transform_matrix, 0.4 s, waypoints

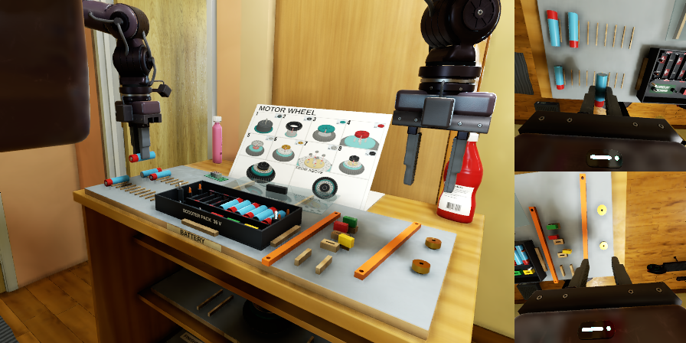R 473 -350 157, 0 0 -100, 0 -100 0, 40. L 418 252 112, 0 -4 -100, 0 -100 4, 17. Base. Camera -24 -410 280, 78 57 -26, 59 -80 3
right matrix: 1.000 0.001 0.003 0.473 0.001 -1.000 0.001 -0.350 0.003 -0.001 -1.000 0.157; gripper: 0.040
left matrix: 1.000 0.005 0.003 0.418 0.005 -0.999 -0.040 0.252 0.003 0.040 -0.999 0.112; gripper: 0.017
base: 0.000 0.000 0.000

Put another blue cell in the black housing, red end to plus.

right matrix: 1.000 0.001 0.003 0.474 0.001 -1.000 0.001 -0.351 0.003 -0.001 -1.000 0.157
left matrix: 1.000 0.005 0.001 0.448 0.006 -0.986 -0.165 0.090 0.000 0.165 -0.986 0.113; gripper: 0.000
